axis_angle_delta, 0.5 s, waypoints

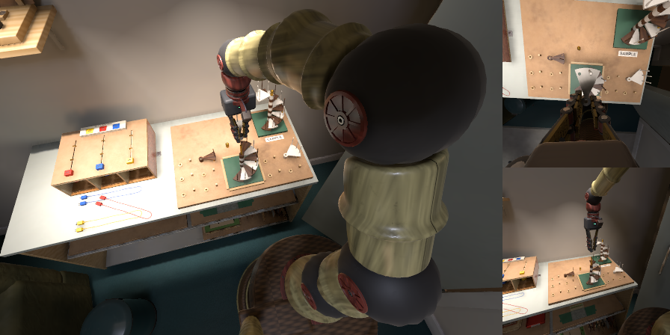R 522 124 279, 0 0 -100, 16 -99 0, 17. Camera 42 180 876, 49 -10 -86, -19 -98 0

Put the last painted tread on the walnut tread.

position: 0.0 0.1 -3.1; rotation: 1.00 -0.04 -0.03 0.4; gripper: 0.0
